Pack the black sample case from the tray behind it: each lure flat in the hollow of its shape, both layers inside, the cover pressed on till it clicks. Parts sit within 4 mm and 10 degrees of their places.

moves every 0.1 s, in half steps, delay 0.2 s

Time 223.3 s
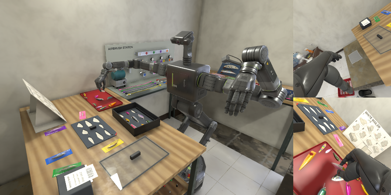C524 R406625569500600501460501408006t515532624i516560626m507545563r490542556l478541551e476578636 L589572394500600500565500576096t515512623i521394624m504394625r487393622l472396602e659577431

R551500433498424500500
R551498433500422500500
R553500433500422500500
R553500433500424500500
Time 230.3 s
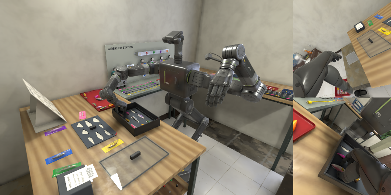C524 R453645510500600500581500558012t515528624i515564626m507545563r490542556l478541551e450582565 L577573412500600500565500576096t515512623i521394624m504394625r487393622l472396602e646577449

R440426557502534500500m500497506r500499505l501499506e476460563
R426446569502548500500m499499506e474474575
R419470576504560501500m499500505r500500502l500500504e476492585
R419484574504566501500r500500502e481496584
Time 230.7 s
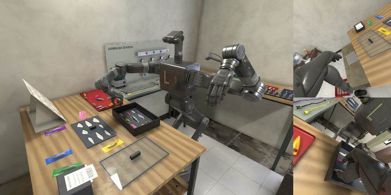C524 R441631521500600501594500535011t515529624i515566626m506543570r490540562l478539557e446575576 L577572412500600500565500576096t515512623i521394624m504394625r487393622l472396602e646578449

R424494571504570501500m500500502r500500502e485500581
R426498569504572501500m500500502r500500502l501500501e490502579
R427498567504574501500r500500502e494504578
R431500566504574501500r500500502e495504572
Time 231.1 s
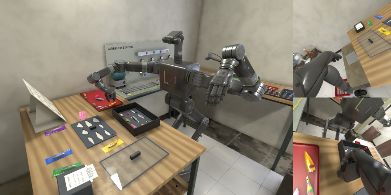C524 R427630533500600504600500493011t515529624i515566626m506543573r490540564l478539559e443575593 L577572412500600500565500576096t515512623i521394624m504394625r487393622l472396602e646577449

R431500564504574499500e499502569
R431498562504574499500
R433498562502574498500
R436498561502574498500
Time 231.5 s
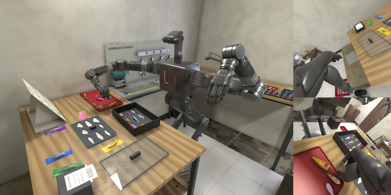C524 R412630547504600506580500440011t515529624i515566626m506543574r490540566l479539559e443575606 L577572412500600500565500576096t515512623i521394624m504394625r487393622l472396602e646578449

R436500561502576498500
R436500561502576498500e511498560
R434500560502576498500e513496557
R434500560501574496500e516496551
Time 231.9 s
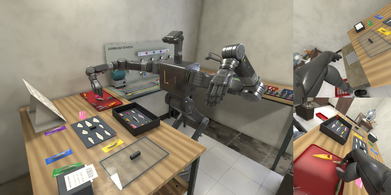C524 R399630559509599504539500408011t515529624i515566626m506543574r490540566l479539559e445576619 L577572412500600500565500576096t515512623i521394624m504394625r487393622l472396602e646578449

R435502563501574496500
R435506563501574496500
R433508564500572498500
R431510564498572498500
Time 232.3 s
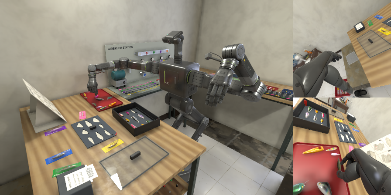C524 R388631570513599500495500400011t515529624i515566626m506543574r490540566l479539559e448576629 L577572412500600500565500576096t515512623i521394624m504394625r487393622l472396602e646578449

R429514568498572498500
R426520569498572498500
R424522571500568498500e502502502
R422526573498564498500e496508487
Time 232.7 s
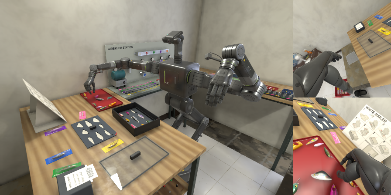C524 R374634583513599492447500415011t515529624i515566626m506543574r490540566l479539559e450578634 L577572412500600500565500576096t515512623i521394624m504394625r487393622l472396602e646578449

R426526569498556500500e488514476
R436526559500542500500e488520462
R455518541500528500500
R479508519
